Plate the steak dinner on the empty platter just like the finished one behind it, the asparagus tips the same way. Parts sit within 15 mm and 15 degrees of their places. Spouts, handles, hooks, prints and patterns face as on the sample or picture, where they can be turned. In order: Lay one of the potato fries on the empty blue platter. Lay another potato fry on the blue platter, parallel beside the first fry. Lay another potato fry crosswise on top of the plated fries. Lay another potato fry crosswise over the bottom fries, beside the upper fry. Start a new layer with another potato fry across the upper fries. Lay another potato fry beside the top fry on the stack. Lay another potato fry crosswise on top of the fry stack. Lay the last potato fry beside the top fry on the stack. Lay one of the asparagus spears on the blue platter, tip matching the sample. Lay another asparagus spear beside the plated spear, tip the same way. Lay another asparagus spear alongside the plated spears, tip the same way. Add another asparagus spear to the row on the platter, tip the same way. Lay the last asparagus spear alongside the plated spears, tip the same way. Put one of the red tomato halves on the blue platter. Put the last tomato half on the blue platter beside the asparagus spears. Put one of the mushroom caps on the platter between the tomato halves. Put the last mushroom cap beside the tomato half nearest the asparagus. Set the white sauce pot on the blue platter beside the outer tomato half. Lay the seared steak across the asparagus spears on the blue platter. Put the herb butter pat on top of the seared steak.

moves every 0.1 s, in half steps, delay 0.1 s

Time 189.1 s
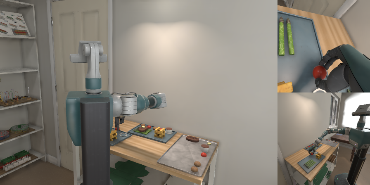C513 R461664637501600497475503597028t515525624i524567626m506567625r490541561l479540556e534585570

hold
hold
hold
Rt499504499
R499500496
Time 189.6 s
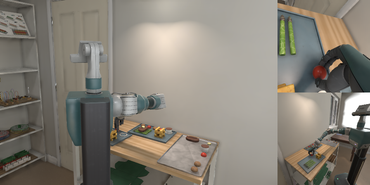C513 R461666637501600498474502597028t515525624i524567626m506567625r490541561l479540556e532587570

R501498494
R501498494
hold
hold
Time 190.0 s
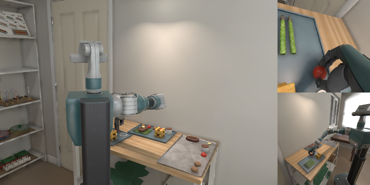C513 R461666637501600498474502597028t514525624i524567626m506567625r490541561l479540556e533587570

hold
R499504496
R499508496
R499512496
R500510498t501504500
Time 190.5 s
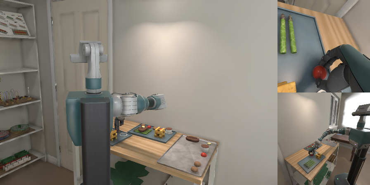C513 R461667637501600498474502597028t514525624i524567626m506567625r490541561l479540556e533587570

R500510500
R500508500
R500510500
R500510500
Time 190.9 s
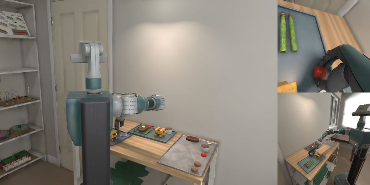C513 R461669637501600498474502597028t515525625i524567626m506567625r490541561l479540556e532589570

R500510500
R500498498
hold
hold
